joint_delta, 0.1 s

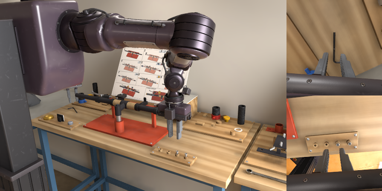R joints 109 92 -133 126 -69 -15 -58, 317 -364 85, 0 0 -100, -1 -100 0, 23. L joints 87 60 -113 85 -65 5 172, 487 367 53, -5 -7 -100, -83 56 0, 27. Torso joints 808. Base. Camera -479 -784 545, 78 54 -32, 55 -83 -5

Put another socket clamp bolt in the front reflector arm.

R479504487477536489465500 L500500500501499500500500 B500500500
